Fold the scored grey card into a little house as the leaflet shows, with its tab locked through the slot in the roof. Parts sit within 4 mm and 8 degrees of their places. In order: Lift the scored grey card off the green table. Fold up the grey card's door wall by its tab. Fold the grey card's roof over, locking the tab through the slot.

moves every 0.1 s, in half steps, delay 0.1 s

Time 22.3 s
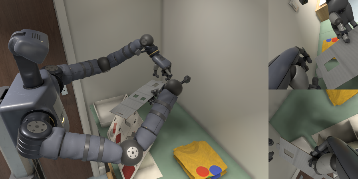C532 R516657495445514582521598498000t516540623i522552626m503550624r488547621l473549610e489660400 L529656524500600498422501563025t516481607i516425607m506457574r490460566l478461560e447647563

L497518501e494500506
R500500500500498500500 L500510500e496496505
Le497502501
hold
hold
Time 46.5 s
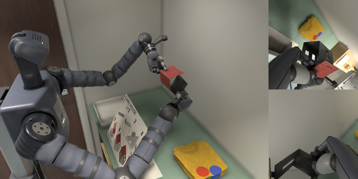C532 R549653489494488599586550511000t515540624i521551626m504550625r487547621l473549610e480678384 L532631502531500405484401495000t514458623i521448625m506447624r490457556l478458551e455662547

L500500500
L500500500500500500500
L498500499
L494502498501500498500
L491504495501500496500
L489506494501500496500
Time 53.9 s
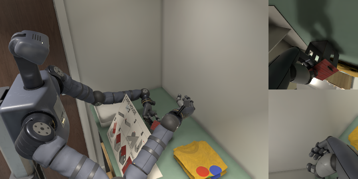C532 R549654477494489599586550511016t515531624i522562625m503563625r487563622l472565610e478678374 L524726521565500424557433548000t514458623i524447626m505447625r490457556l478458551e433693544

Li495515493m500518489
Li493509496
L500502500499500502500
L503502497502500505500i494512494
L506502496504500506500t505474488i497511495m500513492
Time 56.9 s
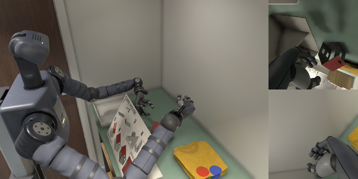C532 R549654477494489599586550511016t515531624i522562625m503563625r487563622l472565610e478678374 L512715536565505424559434546030t515476624i524431625m506431625r490460566l479461560e422692554

hold
hold
hold
hold
hold
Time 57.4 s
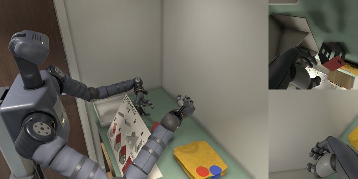C532 R549654477494489599586550511016t515531624i522562625m503563625r487563622l472565610e478678374 L512715536565505424559434546030t515476624i524431625m506431625r490460566l479461560e422692554

done
